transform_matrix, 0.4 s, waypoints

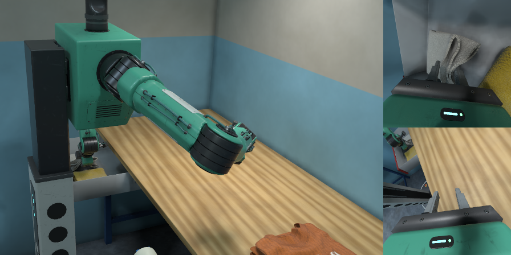R 397 -254 1007, -1 64 -77, 94 -26 -22, 42. L 117 527 707, 0 71 -71, 0 -71 -71, 36. Base. Camera -349 -1418 1696, 45 81 -37, 89 -46 6
right matrix: 0.341 0.940 -0.006 0.397 0.727 -0.260 0.635 -0.254 0.596 -0.221 -0.772 1.007; gripper: 0.042
left matrix: 1.000 0.002 0.002 0.117 0.000 -0.708 0.706 0.527 0.003 -0.706 -0.708 0.707; gripper: 0.036
base: 0.000 0.000 0.000

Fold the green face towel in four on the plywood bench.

right matrix: 0.341 0.940 -0.006 0.397 0.726 -0.260 0.636 -0.254 0.597 -0.221 -0.772 1.007
left matrix: 1.000 0.000 -0.002 0.117 0.001 -0.862 0.507 0.489 -0.002 -0.507 -0.862 0.764
